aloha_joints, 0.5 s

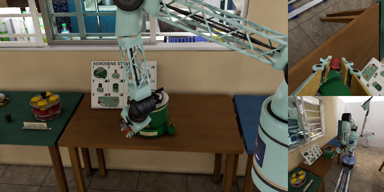R joints 10 64 123 40 -44 -97, 727 -275 78, 35 -51 -78, 64 -49 60, 29. Torso joints 271. Base. Camera 439 1021 1041, 13 -86 -50, -99 -12 -5
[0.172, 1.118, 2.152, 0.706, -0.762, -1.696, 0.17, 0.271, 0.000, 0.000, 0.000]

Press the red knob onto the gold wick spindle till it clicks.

[0.071, 1.161, 2.215, 0.933, -0.901, -2.062, 0.15, 0.271, 0.000, 0.000, 0.000]
